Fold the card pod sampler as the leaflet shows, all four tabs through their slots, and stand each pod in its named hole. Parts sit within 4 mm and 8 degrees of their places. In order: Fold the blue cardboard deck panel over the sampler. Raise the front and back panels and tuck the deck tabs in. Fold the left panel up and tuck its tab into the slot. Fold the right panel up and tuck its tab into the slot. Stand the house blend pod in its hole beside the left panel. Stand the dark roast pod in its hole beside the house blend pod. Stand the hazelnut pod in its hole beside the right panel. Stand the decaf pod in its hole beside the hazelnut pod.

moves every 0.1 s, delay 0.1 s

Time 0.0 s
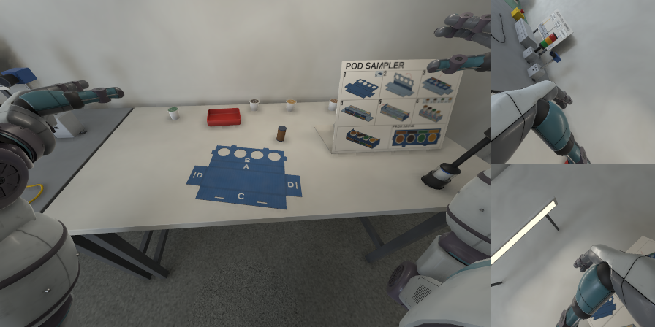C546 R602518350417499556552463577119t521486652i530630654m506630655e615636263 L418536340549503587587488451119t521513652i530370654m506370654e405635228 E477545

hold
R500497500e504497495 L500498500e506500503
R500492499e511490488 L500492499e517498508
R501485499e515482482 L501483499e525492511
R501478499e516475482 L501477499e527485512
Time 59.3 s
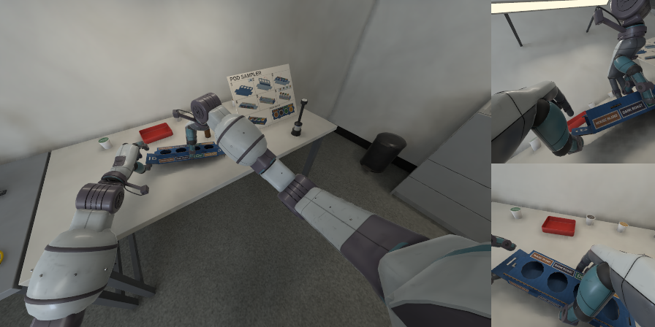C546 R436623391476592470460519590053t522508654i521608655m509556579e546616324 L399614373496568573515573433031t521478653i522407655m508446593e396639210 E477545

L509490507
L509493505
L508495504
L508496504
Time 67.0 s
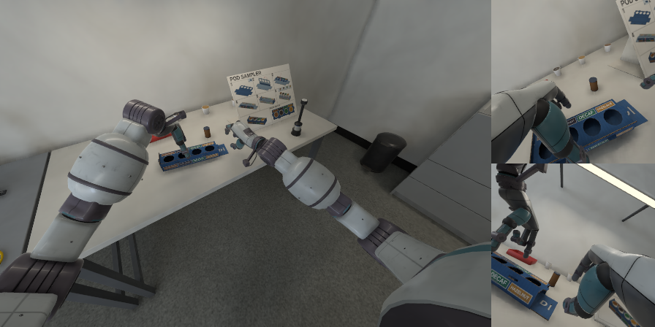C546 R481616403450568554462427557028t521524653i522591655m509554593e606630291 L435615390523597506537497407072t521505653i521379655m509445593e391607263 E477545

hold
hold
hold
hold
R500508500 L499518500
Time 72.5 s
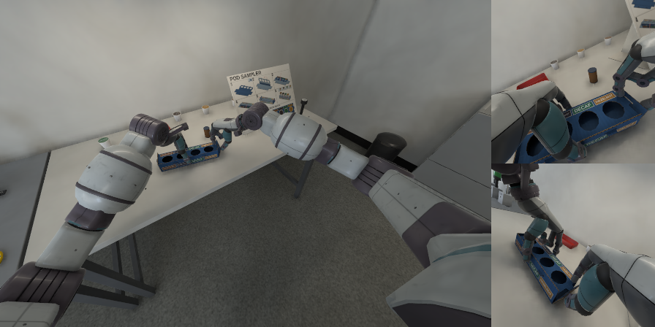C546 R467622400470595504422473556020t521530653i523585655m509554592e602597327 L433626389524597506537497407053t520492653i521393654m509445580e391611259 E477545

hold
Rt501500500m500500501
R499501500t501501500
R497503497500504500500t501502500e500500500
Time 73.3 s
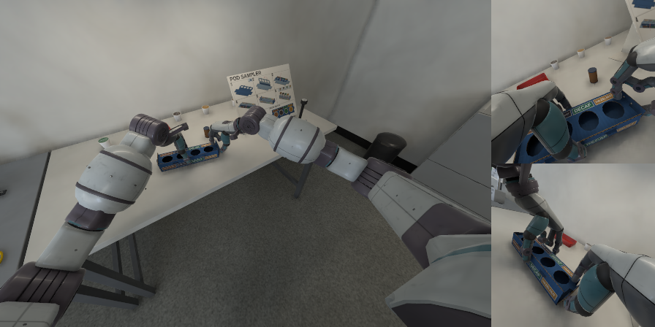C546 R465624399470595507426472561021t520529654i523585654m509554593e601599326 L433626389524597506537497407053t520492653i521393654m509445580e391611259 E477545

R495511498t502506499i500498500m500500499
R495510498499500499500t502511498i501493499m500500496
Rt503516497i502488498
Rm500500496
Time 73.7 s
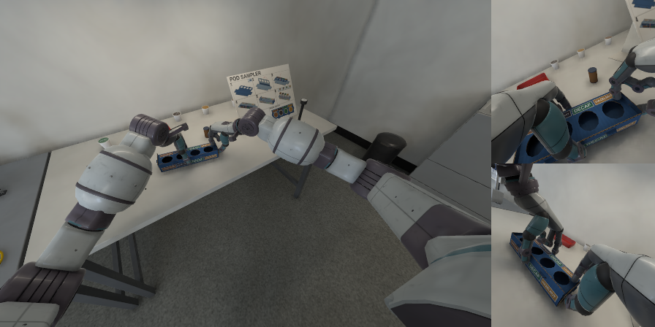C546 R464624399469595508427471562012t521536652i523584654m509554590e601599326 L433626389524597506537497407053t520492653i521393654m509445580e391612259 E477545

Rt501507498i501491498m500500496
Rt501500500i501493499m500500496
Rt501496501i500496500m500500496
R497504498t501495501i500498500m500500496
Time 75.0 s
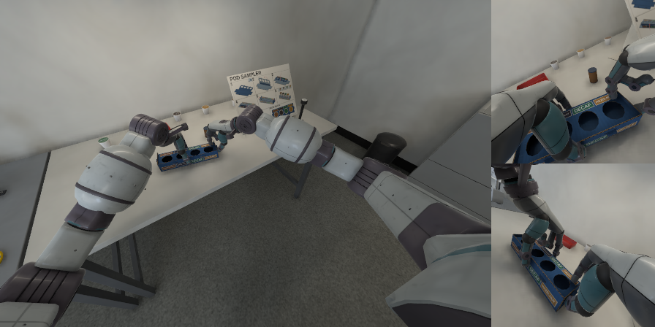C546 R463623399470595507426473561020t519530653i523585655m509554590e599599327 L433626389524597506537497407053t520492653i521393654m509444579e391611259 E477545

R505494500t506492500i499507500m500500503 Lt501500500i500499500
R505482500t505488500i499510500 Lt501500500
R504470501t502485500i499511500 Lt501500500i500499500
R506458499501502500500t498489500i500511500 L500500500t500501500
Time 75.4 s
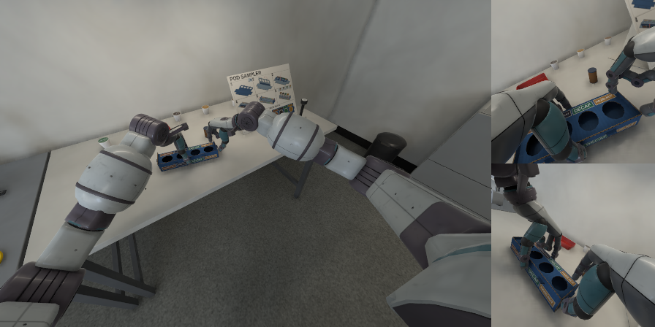C546 R464616399470595507426472561036t525518653i522595655m509554593e600596328 L433626389524597506537497407057t520494653i521391654m509444579e391611259 E477545

R511455495501504500500t497492500i500510500e511483504 L500497500t500502500i500498500
R525463489502505501500t497497500e526484496 L500480500t500506500i500495500m500501503
R540477483502505501500t498499500e541487485 L500462500500501501500t501502500i500498500m500501506
R549489479502505501500e550488477 L502453501501506505500t501503500i500496500m500500507
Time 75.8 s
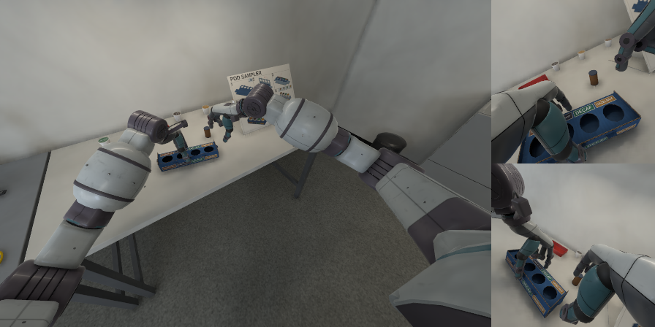C546 R475601395470595511431470566049t522510653i522605655m509554593e611590326 L433619389524597506537497407062t520499653i521387654m509445582e391608261 E477545

R550492478502505501500 L502454502501512510500t501496500i500503500m500501511
R550495478501505501500 L499460509501515512500t501493500i500506500m500501509
R549495478501505501500 L496466519501516512500i500506500
R549495479501505500500 L494477530501516511500t500498500i500501500
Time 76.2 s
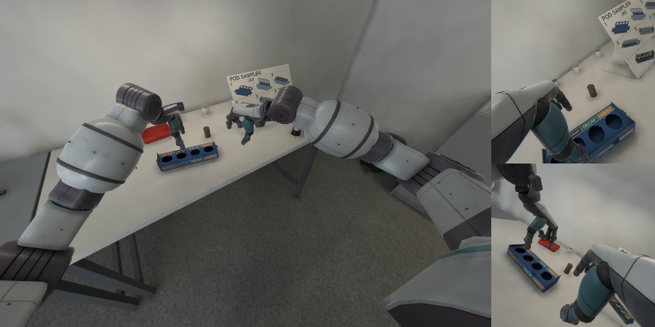C546 R495598386469594517437467570048t522511653i522605655m509554593e632583314 L432602393509599505518504402054t521493653i521392654m509446593e388596269 E477545

R550495479501505500500 L493487537501515511500t500497500i500502500m500500499
R550495479501505500500 L491494541501515512500m499500500
R549494479502505501500 L490497541502515512500i500503500m500500499e510472524
R545494480502505501500 L491499537502514510500t500497500i500503500m500500499
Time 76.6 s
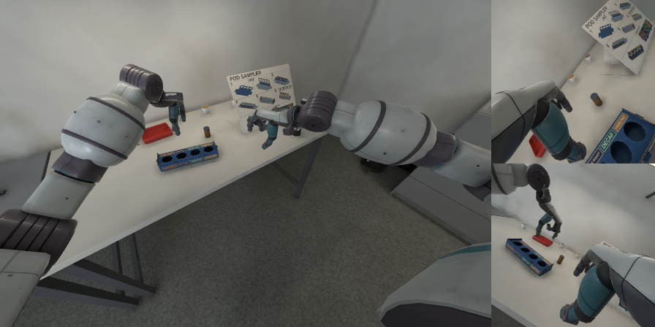C546 R516596377470593522443464574048t522511653i522605655m509554593e653565298 L428598410493600506494505400050t521490653i521394654m508446592e392584280 E477545

R540495481501504500500 L492499533502513509500t500499500i500501500m500500501
R531496485500502500500 L491499534502512510500m500500501
R520497491500501500500 L491500537502513511500
R510499496 L490500540502515511500
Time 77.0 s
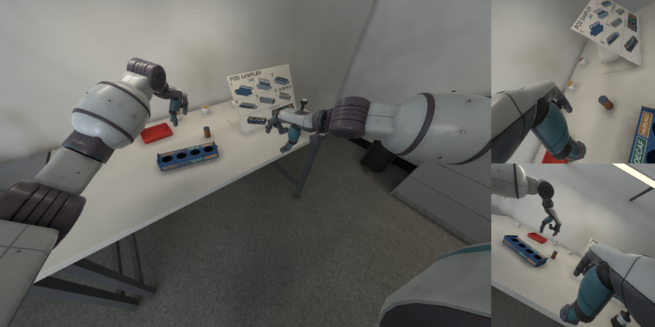C546 R530594371470592525447462576048t522511653i522605655m509554593e663539287 L424597425480598509474504403048t521489653i521395654m508446593e399574289 E477545

L490500542503516511500
L492500534503513510500
L496501517
hold
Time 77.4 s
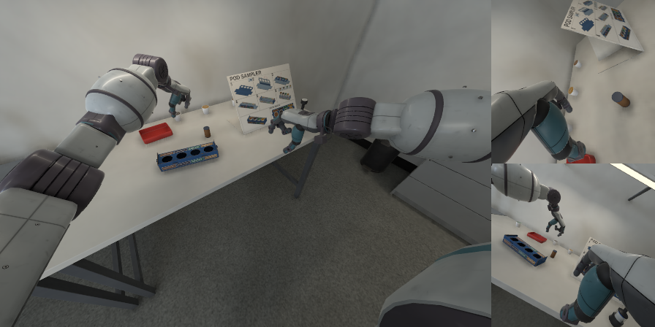C546 R531594371470592525447463576048t522511653i522605655m509554593e663537285 L420597438470594516458502409048t521489653i521395654m508446593e409565297 E477545

hold
R500500500
L500501500500500500500
L499501500 B501500499
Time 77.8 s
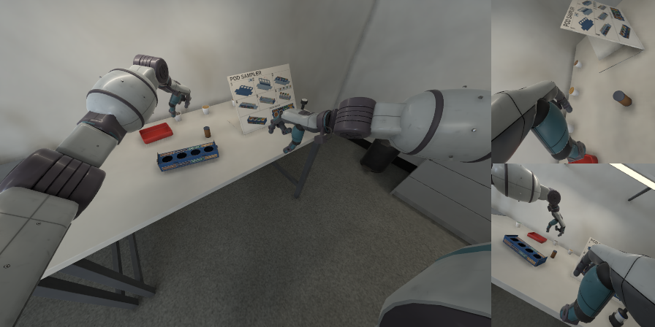C546 R531594371470592525447463576048t522511653i522605655m509554593e663537286 L420597438470594517458503409048t521489653i521395654m508446593e409565297 E477545

R500500500 L497500498 B502499498
L494500495 B502499497
L492501494500499500500 B503499496
L491501492 B504499495
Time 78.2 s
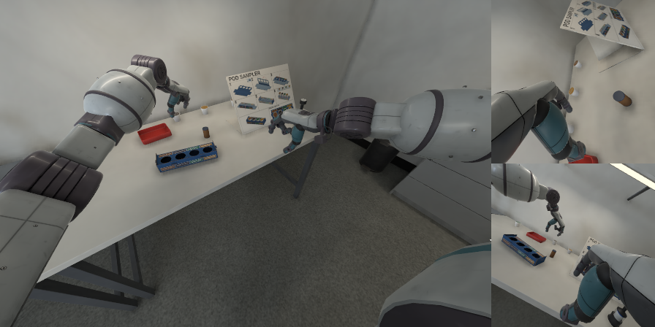C546 R531594371470592525447463576048t522511653i522605655m509554593e663537286 L418597436470594516458502409048t521489653i521395654m508446593e406567295 E477545

L490500491500498500500 B505498494
L489501490 B506498493
L487500488500498500500e483503490 B506497492
L485500486 B507497491
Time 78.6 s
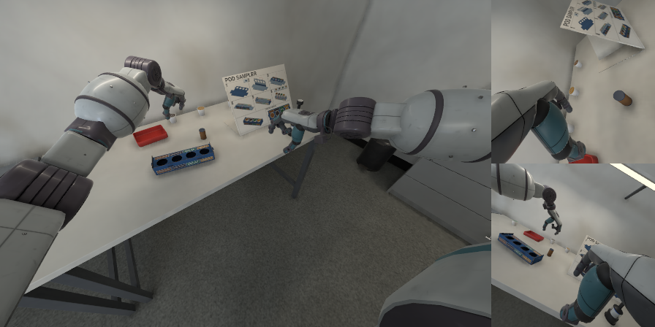C546 R531594371470592524447463576048t522511653i522605655m509554593e663537285 L414597432469594516460503408048t521489653i521395654m508446593e400569291 E477545

L483500484499498500500 B508497490
L482500483499498500500 B509497488
L481501482500497500500 B509497487
L479501480500497500500 B510496487
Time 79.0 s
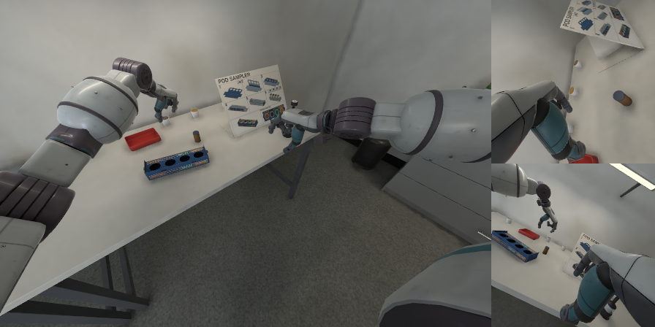C546 R531594371470592524447463576048t522511653i522605655m509554593e663537286 L406597424469594515463503407048t521489653i521395654m508446593e392572285 E477545

L479500478499497499500 B511496487
L477500476499497499500 B512496486
L477501475500497500500 B512496484
L475500474500497500500 B512495484
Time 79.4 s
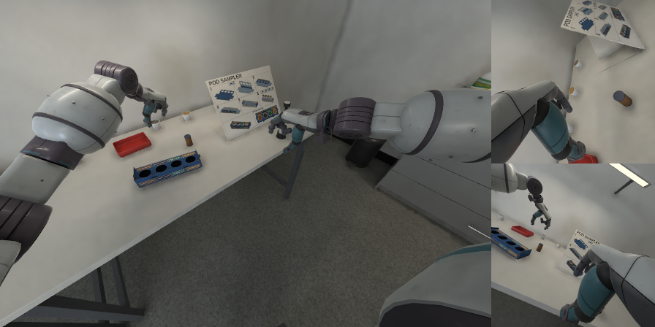C546 R531594371470592524447463576048t522511653i522605655m509554593e663537286 L396597414468594514467503405048t521489653i521395654m508446593e383576276 E477545

L476500472499497500500e476503476 B513495483
L475499471499496500500 B514495483
L474501470499496500500 B514495482
L473501469499496499500 B514495481
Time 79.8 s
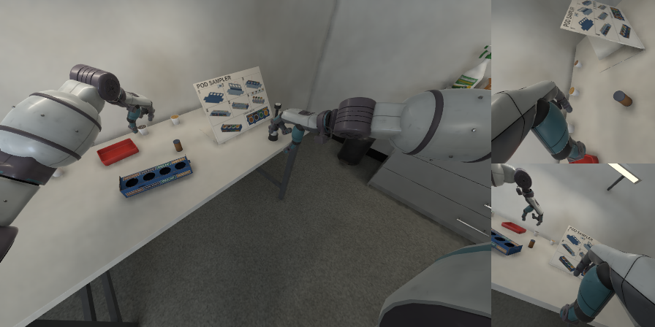C546 R531594371470592525447463576048t522511653i522605655m509554593e663537286 L386597402467594512472503404048t521489653i521395654m508446593e373578265 E477545

L473500467500497500500 B515494480
L474499465500496500500 B516494480
L474501464499496500500 B516494480
L473501464499496500500 B516494480
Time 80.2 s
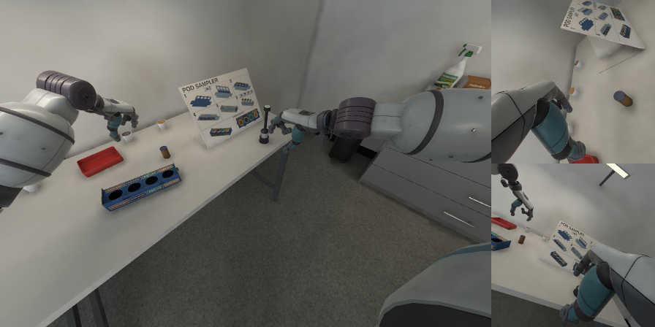C546 R531594371470592525447462576048t522511653i522605655m509554593e663537286 L376596389467594511477503403048t521489653i521395654m508446593e365580253 E477545

L473501463499496499500e479499465 B516494479
L473499462499495499500 B516494479
L474500461499495500500 B516494479
L475500460500496500500 B516494479
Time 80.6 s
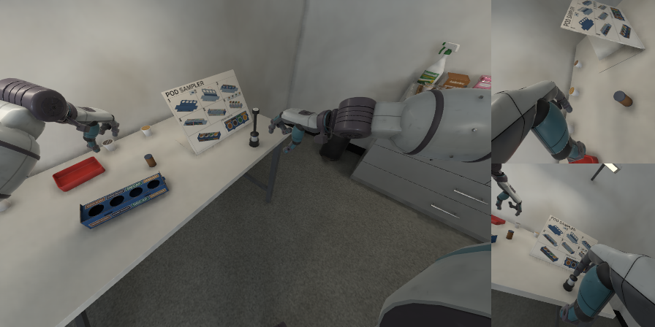C546 R531594371470592525447463576048t522511653i522605655m509554593e663537286 L365596373467594508483503401048t521489653i521395654m508446593e357580238 E477545

L475501459500496500500 B517494478
L475500459499496500500 B517493478
L476500459499496499500 B517493478
L478500458499495499500 B517494478
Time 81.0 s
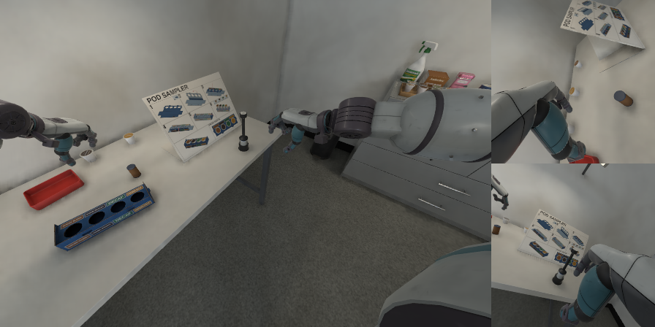C546 R531594371470592525447463576048t522511653i522605655m509554593e663537285 L353597354466594506490503401048t521489653i521395654m508446593e349579218 E477545

L478499458499495500500e487487456 B517494478
L478500458499496500500e489486457 B516494479
L479500458500496500500e491486455 B516494479
L480500458500496500500e492484454 B516494479
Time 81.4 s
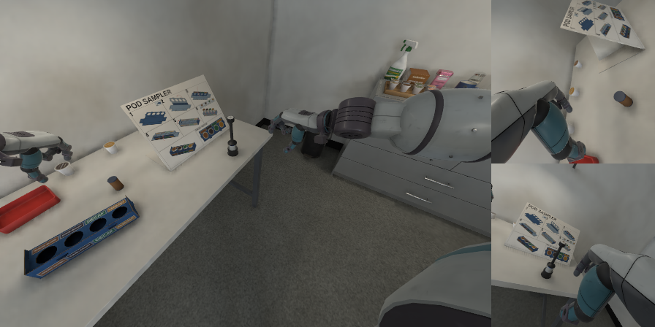C546 R531594371470592524447463576048t522511653i522605655m509554593e663537286 L345597338466594504495502400048t521489653i521395654m508446593e345576202 E477545

L481500459499496499500 B516494479
L482501460499496499500 B516494480
L483500460500496500500 B516494481
L484500460500496500500 B515494481
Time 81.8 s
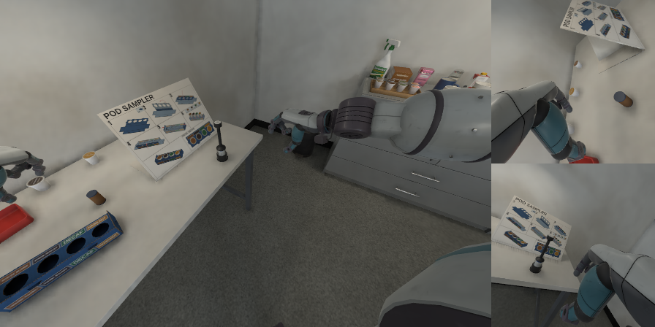C546 R531594371470592524447463576048t522511653i522605655m509554593e663537285 L336597318465594502502503400048t521489653i521395654m508446593e342566180 E477545

L485499461500496499500 B514495481
L486499462499496499500 B514495482
L487499463499496500500 B514495483
L488500465500497500500 B513495483
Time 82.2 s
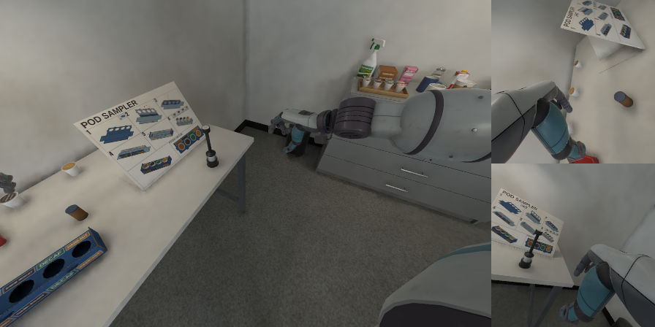C546 R531594371470592525447462576048t522511653i522605655m509554593e663537286 L330597302465594499508502400048t521489653i521395654m508446593e343552163 E477545

L489500467500497500500 B513495483
L490499467500497499500 B512495484
L491499469500497499500 B511496485
L491500471500497500500 B511496487
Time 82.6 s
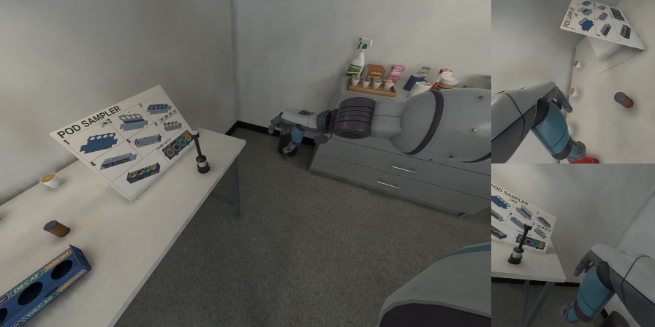C546 R531594371470592524447463576048t522511653i522605655m509554593e663537285 L326596288466594498512502401048t521489653i521395654m508446593e346534149 E477545

L492501472500498500500 B510496487
L493500474500498499500 B509497488
L494499476500498499500 B509497489
L495499478500498500500 B508497490
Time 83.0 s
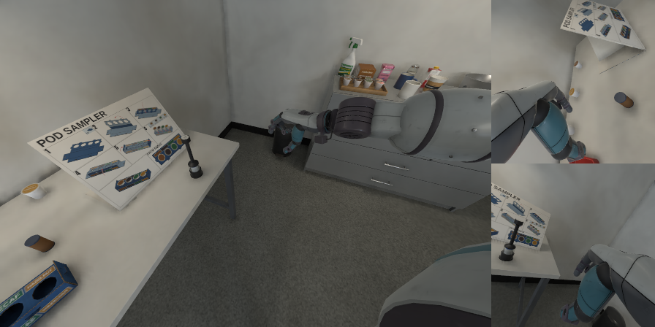C546 R531594371470592524447463576048t522511653i522605655m509554593e663537286 L323597277466594497515503401048t521489653i521395654m508446593e351520142 E477545

L495501480500498500500 B507497491
L496501482 B506498491
L496499484500498500500 B506498492
L497500486 B505498494
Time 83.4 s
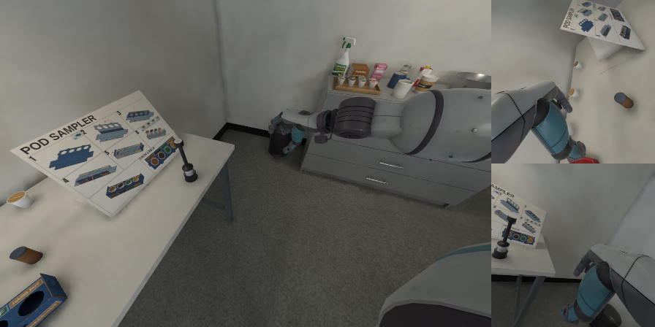C546 R531594371470592524447463576048t522511653i522605655m509554593e663537286 L321597269466594496518503402048t521489653i521395654m508446593e355511137 E477545

L497500490 B504499495
L498500491 B503499496
L498500493500499500500 B503499497
L499500496 B502499498
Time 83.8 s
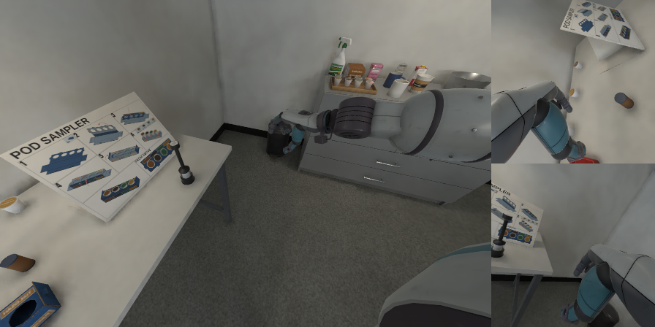C546 R531594371470592525447463576048t522511653i522605655m509554593e663537286 L320597266466594496519503402048t521489653i521395654m508446593e357508135 E477545

L500500498
L500500499
hold
hold
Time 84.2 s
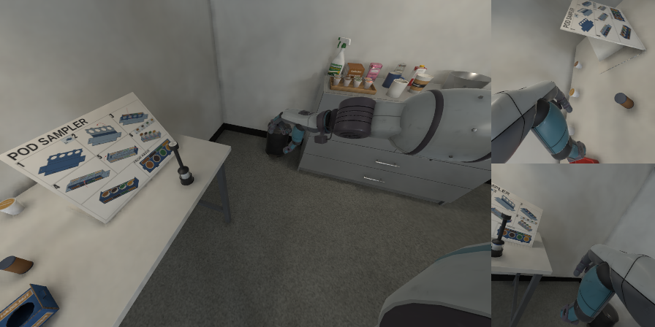C546 R531594371470592525447463576048t522511653i522605655m509554593e663537286 L320597265466594496520503402048t521489653i521395654m508446593e357507135 E477545

hold
hold
E505500
E525498
E556494
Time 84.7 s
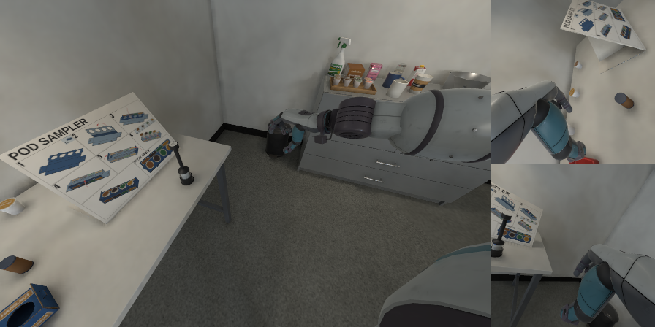C546 R533594370471592525447463576048t522511653i522605655m509554593e664537284 L321597267466594496519503402048t521489653i521395654m508446593e356507136 E478545

E591491
E619488
E635487
E635486
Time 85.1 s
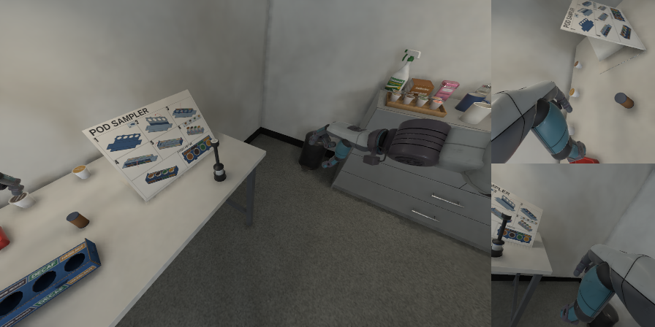C544 R583595348482592534479463590048t522511653i522605655m509554593e673538219 L348598330467594509481503402048t521489653i521395654m508446593e333508195 E499543

E619488
E589491
hold
hold
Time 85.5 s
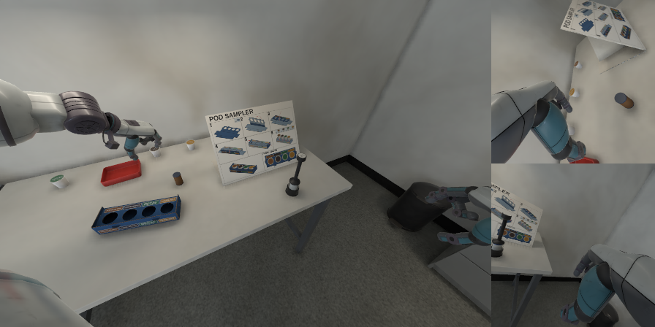C541 R630596296500592538524463590048t522511653i522605655m509554593e650539139 L413599389475594523438503422048t521489653i521395654m508446593e337509277 E527540

hold
hold
hold
hold
hold
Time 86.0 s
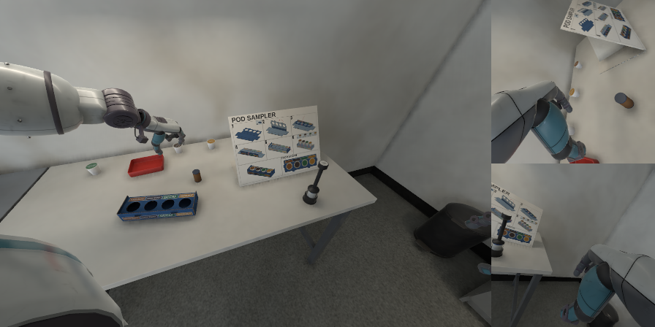C541 R633596289502592538528463588048t522511653i522605655m509554593e645539132 L421599393476594525434503425048t521489653i521395654m508446593e340509285 E530540

L509500520500506500500
L518500539500513500500
L522502549500516500500
L521502550501516500500
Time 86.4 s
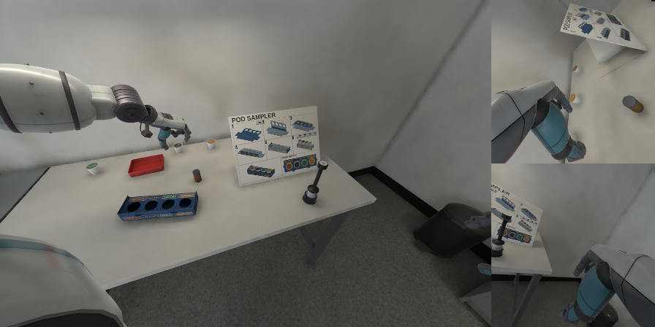C541 R633596289502592538528463588048t522511653i522605655m509554593e645539132 L427599406479594528423502436049t521489653i521395654m508446593e342521295 E530540

L522500548501515500500
L523499546501515500500
L527500545501516500500e531574540
L530502544501516501500e540566541
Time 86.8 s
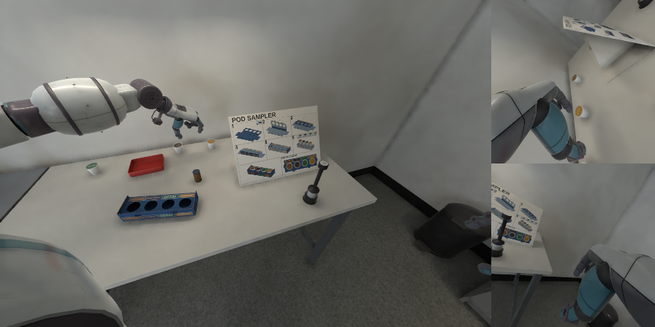C541 R633596289502592538528463588048t522511653i522605655m509554593e645539132 L437599426487594532411503455049t521489653i521395654m508446593e351551311 E530540

L535502540502515501500e546557540
L539502535502515501500e550544539
L543502531501515501500e552532537
L545501527501515501500
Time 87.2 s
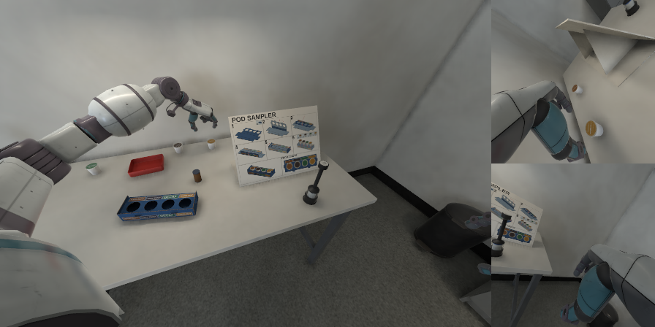C541 R633596289502592538528463588048t522511653i522605655m509554593e645539132 L454600442495594535403503477049t521489653i521395654m508446593e372571327 E530540

L547503523501516501500
L548504520502516501500
L549505519502515500500
L549507517501515500500
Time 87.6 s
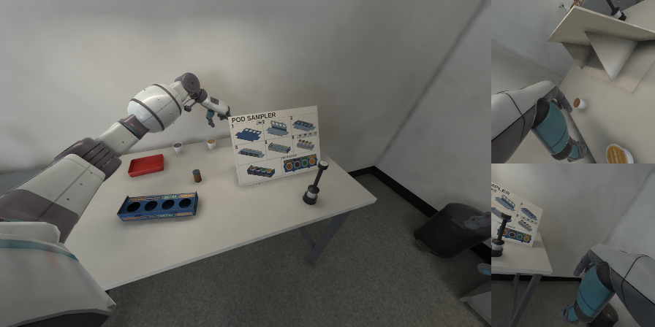C541 R633596289502592538528463589048t522511653i522605655m509554593e645540132 L474601451503593537400503500049t521489653i521395654m508446593e395577340 E530540

L549510516501515501500
L548513515501514501500
L548518513501509501500
L545520510
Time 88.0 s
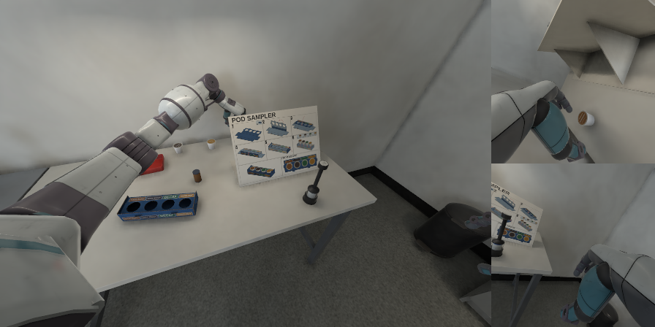C541 R633596289502592538528463588048t522511653i522605655m509554593e645540132 L495607457510593536402503520049t521489653i521395654m508446593e418577349 E530540

L531515506
L515507503
hold
L500500500
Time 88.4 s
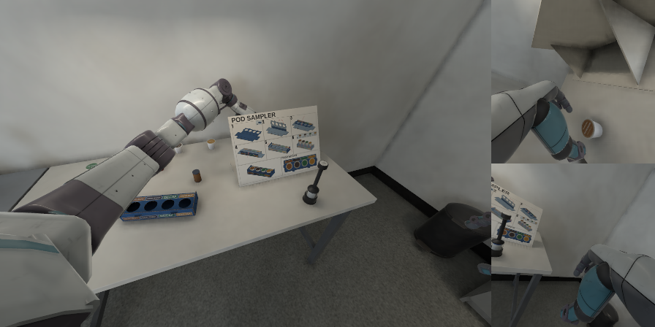C541 R633596289502592538528463588048t522511653i522605655m509554593e645539132 L504611459509593536402502520049t521489653i521395654m508446593e426578350 E530540

hold
hold
L503523502t500498500i500502500e502506499
L505543503t500497500i500503500m500500499e507513497
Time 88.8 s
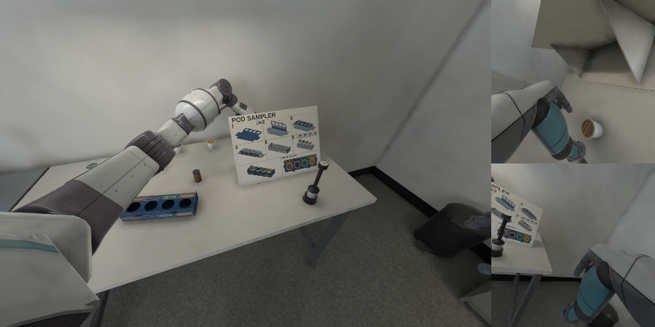C541 R633596289502592538528463588048t522511653i522605655m509554593e645539132 L504611459509593537402502520049t521489653i521395654m508446593e426578350 E530540

L504540502t500498500i500502500m500499500
L502519501m500500501
Lm500500501
L499501499
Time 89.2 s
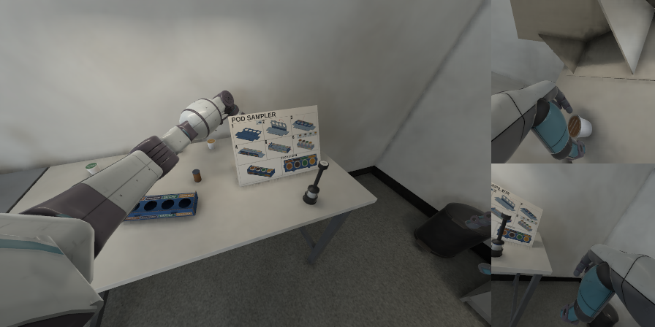C541 R633596289502592538528463588048t522511653i522605655m509554593e645539132 L506625460509593536402502520045t521487653i521397654m508446593e428582349 E530540

hold
hold
Lt500497500i500502500
Lt500494500i500505500
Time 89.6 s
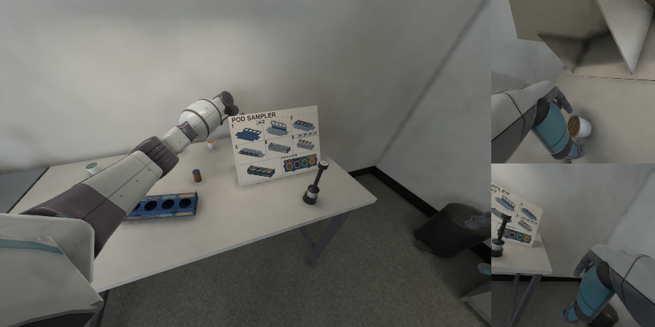C541 R633596289502592538528463588048t522511653i522605655m509554593e645539132 L505625460509593536402502520045t521487653i521397654m508446593e428582349 E530540

Li500505500
Lt500495500i500505500
Lt500496500i500505500
Lt500496500i500505500
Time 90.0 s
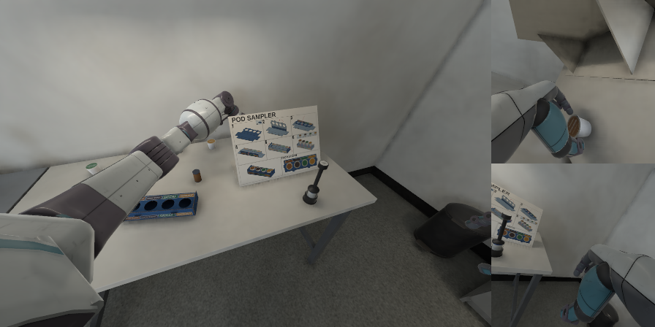C541 R633596289502592538528463588048t522511653i522605655m509554593e645539132 L505624460509593537402502520035t521481653i521403654m508446593e428582349 E530540

Li501505500
Lt500497500i501505500
Lt500497500i500504500
Lt500497500i500504500
